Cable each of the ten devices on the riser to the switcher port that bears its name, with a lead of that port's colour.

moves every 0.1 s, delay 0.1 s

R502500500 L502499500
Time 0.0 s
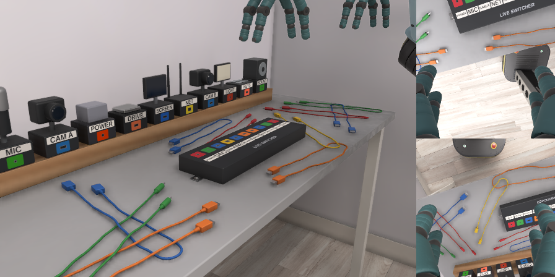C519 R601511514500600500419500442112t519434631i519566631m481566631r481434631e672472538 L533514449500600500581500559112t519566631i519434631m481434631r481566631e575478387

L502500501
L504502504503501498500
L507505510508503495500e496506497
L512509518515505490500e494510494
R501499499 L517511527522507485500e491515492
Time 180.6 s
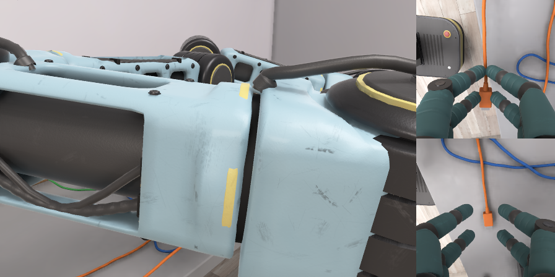C519 R497576410500600501435500576028t519478631i519522631m481523631r481478631e571540409 L498579373500600500434500575000t519508632i519493632m481487631r481513631e458517308

R502533502500491500500
R502534502500493500500
R502529500
R502522500
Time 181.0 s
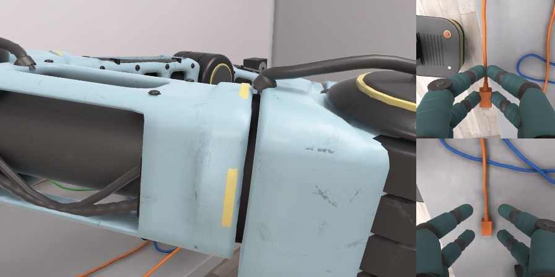C519 R497585411501600500429500570028t519478631i519522631m481523631r481478631e572543409 L498579373500600500434500575000t519508632i519493632m481487631r481513631e458517308

hold
R501506500
hold
R501501500
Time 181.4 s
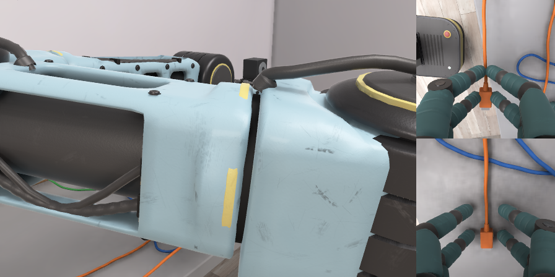C519 R497590411501600500427501569028t519478631i519522631m481523631r481478631e573546408 L498579373500600500434500575000t519508632i519493632m481487631r481513631e458517308

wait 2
Rt500505500i500496500m500495500r500505500
hold
Rt500505500i500496500r500506500
Rt500505500i500496500m500495500r500506500
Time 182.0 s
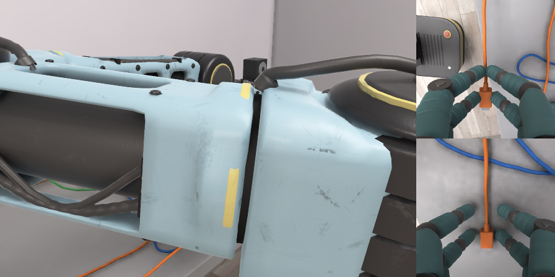C519 R497590411501600500427501569022t519482631i519520631m481519631r481480631e573546408 L498579373500600500434500575000t519508632i519493632m481487631r481513631e458517308

Rt500505500i500496500m500495500
Rt500505500i500496500r500506499
Rt500505500i500496500m500495500r500506499
Rt500505500i500496500m500495500r500506499
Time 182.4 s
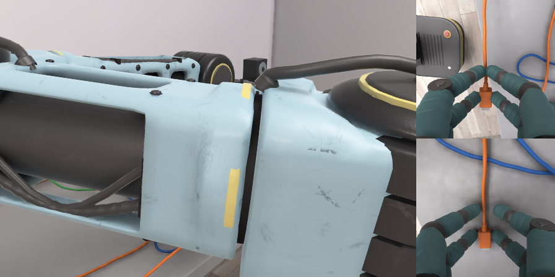C519 R497590411501600500427501569013t519487631i519516631m481515631r481482632e573545408 L498579373500600500434500575000t519508632i519493632m481487631r481513631e458517308

Rt500505500i500496500m500501500r500501500
Rt500505500i500496500m500501500
Rt500505500i500496501
Rt500505500i500496501
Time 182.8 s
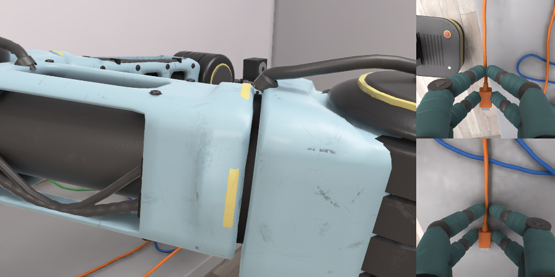C519 R497590411501600500427501569002t519493631i519511631m481515631r481484632e573546408 L498579373500600500434500575000t519507632i519493632m481487631r481513631e458517308

Rt500506500i500495500
Rt500506499i500493499
Rt500504499i500492499
Rt500510495i500486494m500488496r500512496
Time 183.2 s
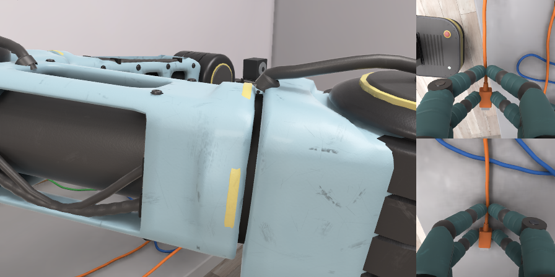C519 R497590411500600500427501569000t519494633i519511633m481515632r481483632e573546408 L498579373500600500434500575000t519507632i519493632m481487631r481513631e458517308

Rt500523486i500468479m500469483r500531483
Rt500534475i500455461m500456467r500544467
Rt500536471i500453455m500454460r500546461
Ri500454456m500455461r500545462
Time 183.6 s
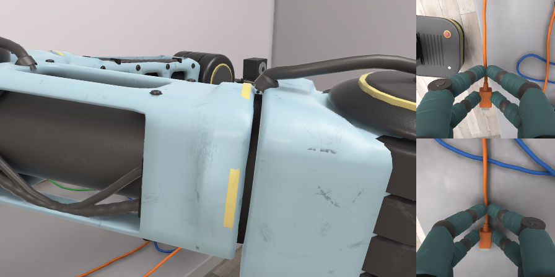C519 R497590411500600499427501569000t519496631i519508631m481513631r481487631e573546408 L498579373500600500434500575000t519507632i519493632m481487631r481513631e458517308

Rt500534473i500455457m500455461
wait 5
R501499500
R501496500
R501488500
R501477500
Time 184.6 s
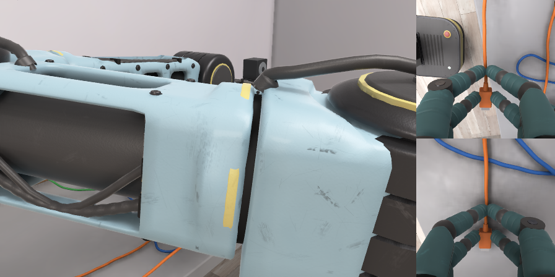C519 R497590411500600500427501569000t519496631i519508632m481512631r481487631e573546408 L498579373500600500434500575000t519507632i519493632m481487631r481513631e458517308

R502468499
R502465499e497482504
R502470499
R501481500
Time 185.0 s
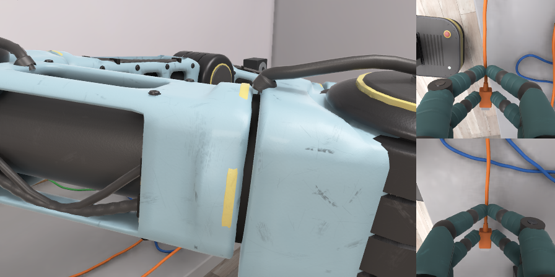C519 R497582411500600500427500569000t519496631i519508632m481512631r481487631e572542409 L498579373500600500434500575000t519507632i519493632m481487631r481513631e458517308

hold
hold
hold
hold
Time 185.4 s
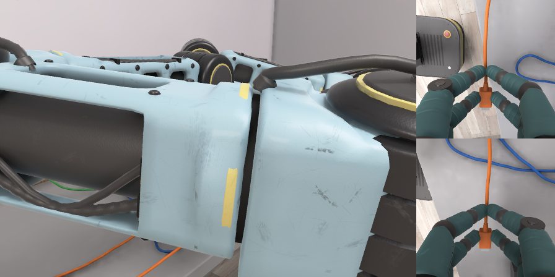C519 R497578411501600500427501569000t519496631i519508632m481512631r481487631e572540409 L498579373500600500434500575000t519507632i519493632m481487631r481513631e458517308

L501491500
L501482500500499500500
L501470500500496500500
L502462499500492500500
L501454500500486500500
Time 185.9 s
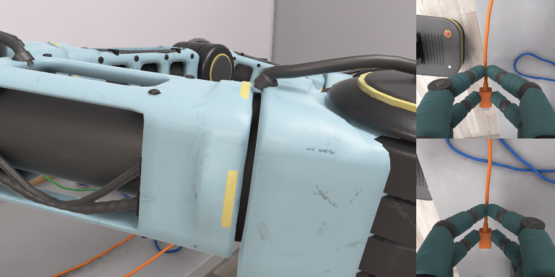C519 R497578411501600500427501569000t519496631i519508632m481512631r481487631e572539409 L498573373500600500432500574000t519507632i519493632m481487631r481513631e458514308

L501451500500481500500e503479499
L501448500500477500500e504478500
L501448500500474501500e505476500
L499448500500471500500e506476500
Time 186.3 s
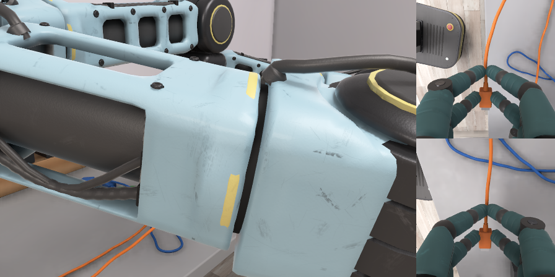C519 R497578411501600500427501569000t519496631i519508632m481512631r481487631e572539409 L497560373500600500421500561000t519507632i519493632m481487631r481513631e459510307

L497448500500469500500
L493449500500467500500
R502497499 L491449500500467500500
R502485500500498501500 L487450500500467500500
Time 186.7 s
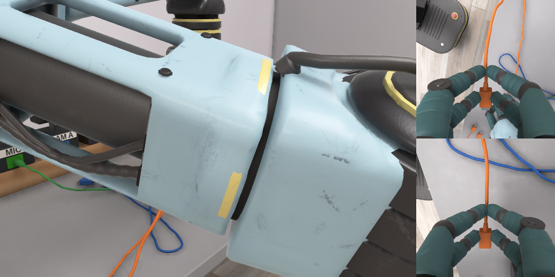C519 R497578411501600500427501569000t519496631i519508632m481512631r481487631e572539409 L496544373500600501406500533000t519507632i519493632m481487631r481513631e460502307

R502470500501494502500e500484505 L485451500500468500500
R502458500501482506500e504478511 L482452500500470500500
R502453499503468509500e510476515 L480453500500472500500e510476498
R503451500505455512500 L478454501499474501500e513471496
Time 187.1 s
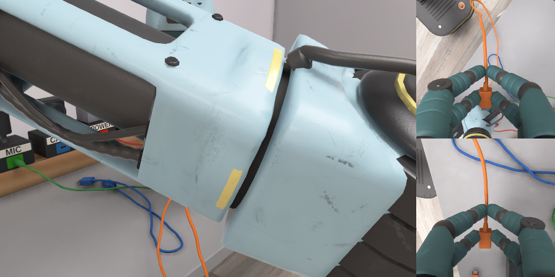C519 R497571411498600500423498564000t519496631i519508632m481512631r481487631e572536411 L491528373500600501400500498000t519507632i519493632m481487631r481513631e462497306

R503451499507446514500 L477456501500478501500e516468495
R503453499510442515500 L478460501500484501500e517470495
R502456500513440516500 L481465501500490501500e515476497
R501458500516440516500 L487476500e511483499
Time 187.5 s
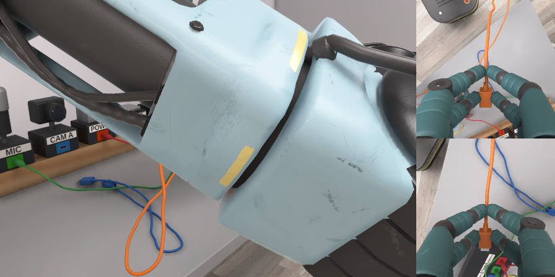C519 R497554411481598503402481509000t519497631i519508631m481512631r481487631e579529418 L483513374500600500404500472000t519507632i519493632m481487631r481513631e468486304

R499460501519441516500
R498461501522442515500
R497462501525443515500
R496461502528444515500
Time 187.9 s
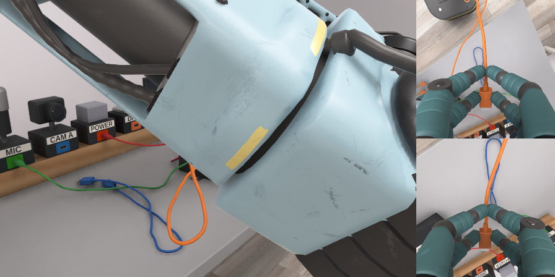C519 R496543411464593504417470452000t519498631i519507631m481512631r481487631e583527421 L480509374500600500405500469000t519507632i519493632m481487631r481513631e469483304

R494460502531445515500
R492460503533447514500
R490458503536448514500t500532474
R488456504537451514500
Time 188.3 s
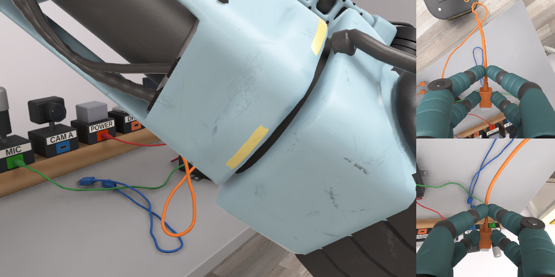C519 R493529412445583505472488405000t519498630i519507631m481512631r481487631e588522424 L480509374499600500405499469000t519507632i519493632m481487631r481513631e469483304

R486454504537455513500
R484454505531465511500
R485457505523476508500
R489469503514487505500
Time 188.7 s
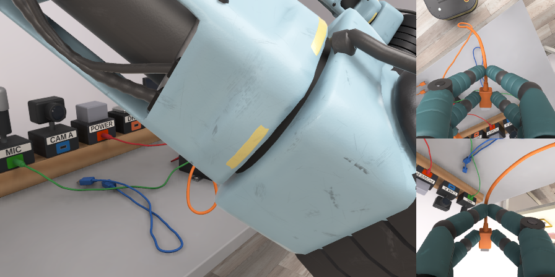C519 R489516414433574506514520403000t519498630i519507631m481512631r481487631e588518424 L480509374499600500405499469000t519507632i519493632m481487631r481513631e469483304

R494482501507494503500
hold
hold
hold
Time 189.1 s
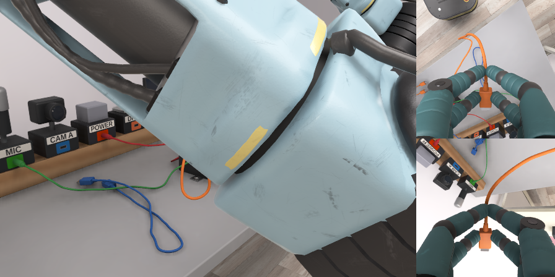C519 R486509415429571506524532408000t519498630i519507631m481512631r481487631e586514423 L480509374499600500405499469000t519507632i519493632m481487631r481513631e469483304

hold
B501500499
B505501490
B514502475
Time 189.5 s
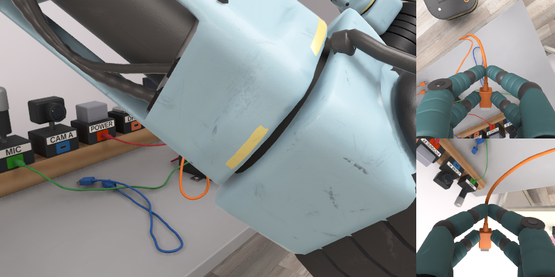C519 R486509415429570507523532408000t519498630i519507631m481512631r481487631e586514423 L480509374499600500405499469000t519507632i519493632m481487631r481513631e469483304

B522502461
B524502459
R501501503 B517502470
hold
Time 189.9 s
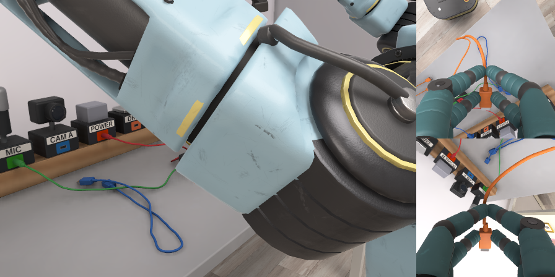C519 R491509432430570514514532406000t519498630i519507631m481512631r481487631e592514428 L481509392500600500402500479000t519507632i519493632m481487631r481513631e463483324

L504496492501500500500 B501500498
B500499500
B501500497
B502500496
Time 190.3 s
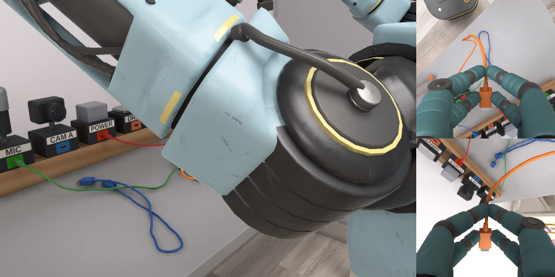C519 R493508431430570515512533406000t519498630i519507631m481512631r481487631e593514429 L482508391499600501402500480000t519507632i519493632m481487631r481513631e463483325

B503501495
B504500494
B504501492
B505501491
